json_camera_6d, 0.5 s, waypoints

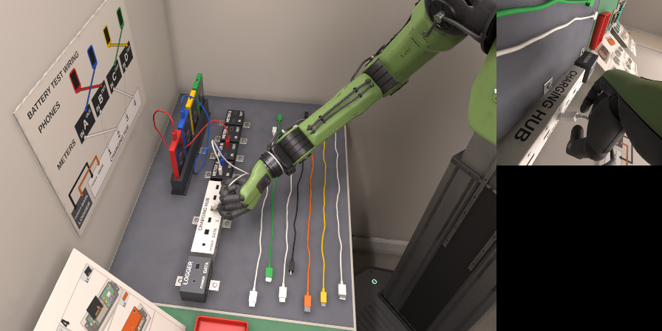R -73 80 965, -93 18 32, -7 79 -61, 12, tips 17 27 107, 17 66 107, 6 43 74, -10 40 66. Base. Camera 824, 0 -69 -73
{"arm": {"position": [-0.073, 0.080, 0.965], "rotation": [0.363, 0.592, 0.720, -0.066, 0.787, -0.614], "gripper": 0.012, "thumb": [0.017, 0.027, 0.107], "index": [0.017, 0.066, 0.107], "middle": [0.006, 0.043, 0.074], "ring": [-0.010, 0.040, 0.066]}, "base": [0.000, 0.000, 0.000]}

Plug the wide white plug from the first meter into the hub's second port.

{"arm": {"position": [-0.087, 0.093, 0.971], "rotation": [0.317, 0.602, 0.733, -0.076, 0.787, -0.613], "gripper": 0.012, "thumb": [0.017, 0.028, 0.107], "index": [0.017, 0.066, 0.107], "middle": [0.006, 0.043, 0.074], "ring": [-0.010, 0.040, 0.066]}, "base": [0.000, 0.000, 0.000]}
